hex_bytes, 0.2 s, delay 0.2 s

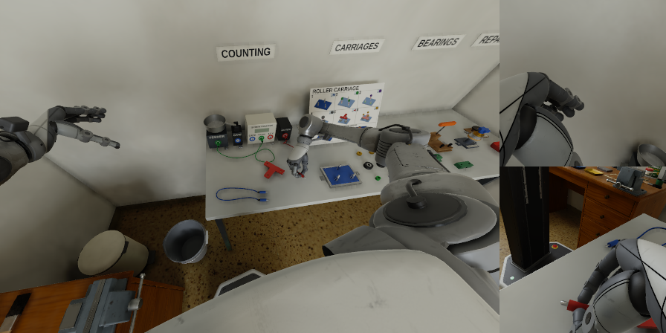R 240 630 457, 27 91 -33, -80 2 -60, 0, tips 18 40 122, 20 62 123, 7 49 68, -11 47 60. L -393 289 372, 51 63 59, 60 24 -77, 104, tips 9 10 133, 25 -112 135, 7 -113 135, -11 -113 131. Base. Camera 677, 0 78 63, 100 0 0

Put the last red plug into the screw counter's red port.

7847C379C8DD7EE65EFFF8007DA80D7FD82580C800800800800800800800800800800800800000800800800800800800800800800800800800800800800
